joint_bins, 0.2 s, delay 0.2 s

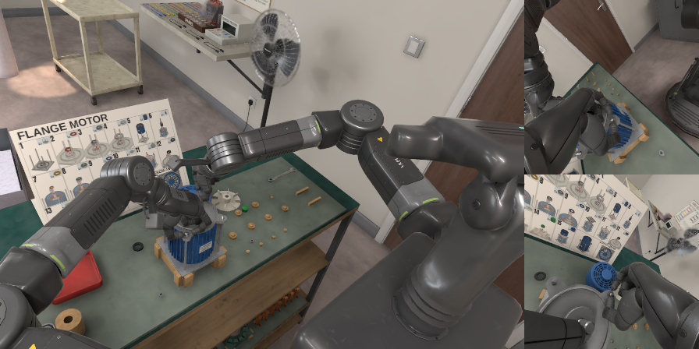R joints 103 20 -104 94 67 -81 95, 531 -53 1041, -5 2 -100, 95 -31 -5, 6, tips 18 32 106, 18 62 108, 6 44 74, -10 40 66, -21 39 59. L joints 89 35 -88 93 118 -65 -51, 434 48 1041, -1 -3 -100, 21 98 -3, 7, tips 18 -32 107, 19 -64 109, 7 -44 67, -10 -41 60, -22 -40 54. Torso joints 348. Base. Camera -4 337 1664, 52 -59 -62, -64 -75 17

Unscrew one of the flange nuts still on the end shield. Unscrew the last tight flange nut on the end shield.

128 125 128 125 129 123 135 14 128 128 128 128 128 128 128 128 128 128 128 128 128 128 128 128 126 128 126 128 122 121 16 127 127 128 127 128 128 128 128 129 128 128 128 128 128 128 128 128 128 128
